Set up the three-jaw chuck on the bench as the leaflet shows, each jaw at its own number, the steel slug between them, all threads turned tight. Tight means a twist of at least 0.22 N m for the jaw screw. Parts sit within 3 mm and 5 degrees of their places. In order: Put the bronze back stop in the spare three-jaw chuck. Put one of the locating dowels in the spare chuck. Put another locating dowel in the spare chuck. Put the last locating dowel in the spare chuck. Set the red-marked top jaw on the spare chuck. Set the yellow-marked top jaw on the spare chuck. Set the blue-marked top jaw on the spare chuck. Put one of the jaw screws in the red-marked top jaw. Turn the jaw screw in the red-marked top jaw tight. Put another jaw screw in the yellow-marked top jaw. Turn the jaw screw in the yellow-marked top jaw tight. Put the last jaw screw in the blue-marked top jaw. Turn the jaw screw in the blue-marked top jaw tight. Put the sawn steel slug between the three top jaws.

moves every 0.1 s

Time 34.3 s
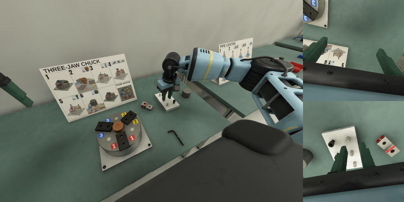C547 R523609355501600500410501456028e592549322 L399557290500600500410500456110e374525221 E474546

R509521508
R503508502
hold
hold
R499511499
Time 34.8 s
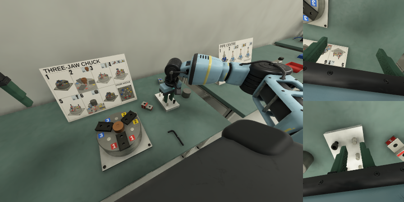C547 R525614356501600501410501455028e593552322 L399556291500600500410500456110e374525221 E474546

R499521498
R499523498
R499517499
R500510500
hold
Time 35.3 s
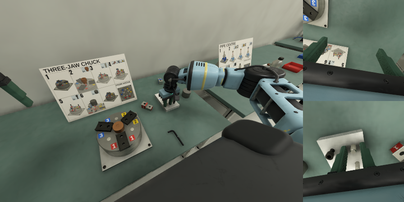C547 R525623356501600501410501456028e592555322 L399556290500600500410500456110e374525221 E474546

hold
R500500500500500500472
hold
hold
hold
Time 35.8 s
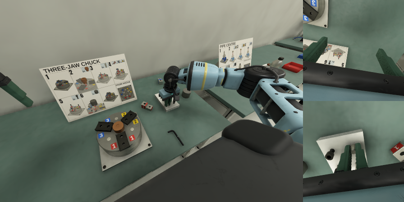C547 R525623356501600501410501456010e592556322 L399556291500600500410500456110e374525221 E474546

hold
hold
R500486500
R499472500
R497460498
R494456494
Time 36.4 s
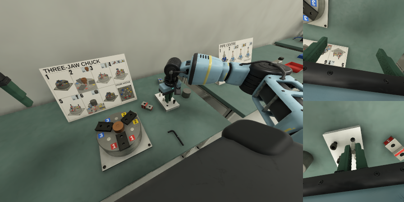C547 R524611355501600501410501456010e593552322 L399556291500600500410500456110e374525221 E474546

R483457483e494481503
R471462470499500500500e485482506
R464471462e480486507
R460480459
R458487457
